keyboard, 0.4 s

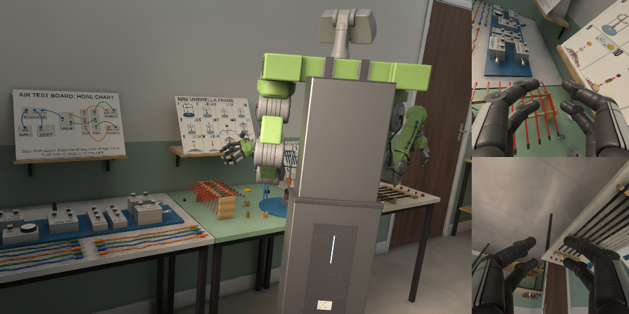R 862 336 1661, 31 88 35, -84 9 53, 39, tips 18 -28 147, 18 27 146, -18 27 146, -18 -27 146. L -28 383 1696, -90 44 4, -15 -39 91, 31, tips 19 24 147, 18 -24 146, -18 -24 146, -18 24 146. Base. Camera 639, 2 22 98, 100 -7 0

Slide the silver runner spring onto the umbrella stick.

L> a68 f34 s26 k3 q4 j3
